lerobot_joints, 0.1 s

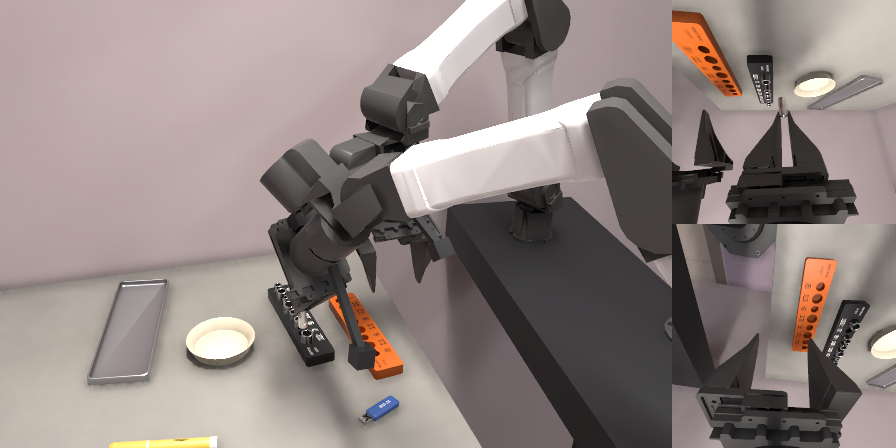R joints 29 13 107 65 100 110, 332 -140 96, 1 -20 -98, 99 17 -2, 66. L joints 37 37 78 25 69 -22, 471 -70 112, 27 -65 -71, 92 38 0, 10. Camera 533 616 589, -13 -88 -46, -99 15 0
{"right_j1.pos": 28.7, "right_j2.pos": 13.2, "right_j3.pos": 106.9, "right_j4.pos": 64.7, "right_j5.pos": 100.5, "right_j6.pos": 109.5, "right_grip.pos": 88, "left_j1.pos": 37.3, "left_j2.pos": 37.2, "left_j3.pos": 77.8, "left_j4.pos": 24.5, "left_j5.pos": 69.2, "left_j6.pos": -22.4, "left_grip.pos": 13}

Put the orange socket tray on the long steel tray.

{"right_j1.pos": 30.7, "right_j2.pos": 17.0, "right_j3.pos": 104.9, "right_j4.pos": 63.0, "right_j5.pos": 100.2, "right_j6.pos": 111.2, "right_grip.pos": 88, "left_j1.pos": 35.3, "left_j2.pos": 32.4, "left_j3.pos": 80.9, "left_j4.pos": 27.9, "left_j5.pos": 72.7, "left_j6.pos": -19.5, "left_grip.pos": 0}
